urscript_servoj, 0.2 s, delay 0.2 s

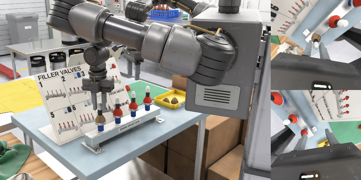R joints 115 30 -115 123 -69 11 132, 447 -212 210, 0 0 -100, 75 -66 0, 62. L joints 106 7 -113 103 -66 11 103, 482 59 159, 0 0 -100, -99 -14 0, 25. Torso joints 807. Base. Camera -2 928 615, 34 -87 -36, -93 -36 0
servoj([2.0112, 0.5318, -2.0092, 2.1535, -1.1957, 0.1993, 2.2988]) # right
rq_move(111) # right
servoj([1.8514, 0.1166, -1.9760, 1.7943, -1.1477, 0.1925, 1.8054]) # left
rq_move(197) # left
set_torso([0.807])
set_base([0.000, 0.000, 0.0000])

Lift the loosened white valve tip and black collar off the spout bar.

servoj([2.0107, 0.5321, -2.0094, 2.1543, -1.1954, 0.1981, 2.2992]) # right
servoj([1.9057, 0.0844, -2.0759, 1.8079, -1.0379, 0.2130, 0.9478]) # left
set_base([0.000, 0.000, 0.0001])
